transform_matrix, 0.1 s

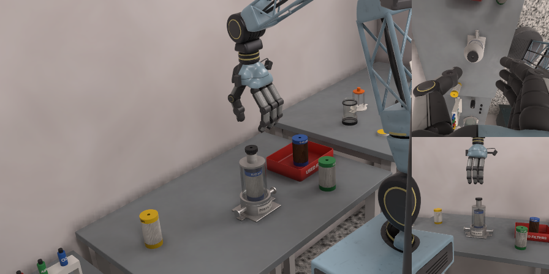R 620 -32 331, -1 0 -100, -99 -14 1, 83, tips 0 -53 176, 30 50 178, 0 54 178, -30 50 178. Camera -479 936 966, 74 -53 -42, -62 -78 -11
matrix: 0.143 -0.990 -0.007 0.620 -0.990 -0.143 0.000 -0.032 -0.001 0.007 -1.000 0.331; gripper: 0.083; thumb: 0.000 -0.053 0.176; index: 0.030 0.050 0.178; middle: 0.000 0.054 0.178; ring: -0.030 0.050 0.178

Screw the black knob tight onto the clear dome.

matrix: 0.144 -0.989 -0.014 0.617 -0.990 -0.144 0.000 -0.032 -0.002 0.013 -1.000 0.340; gripper: 0.081; index: 0.030 0.051 0.178; middle: 0.000 0.052 0.178
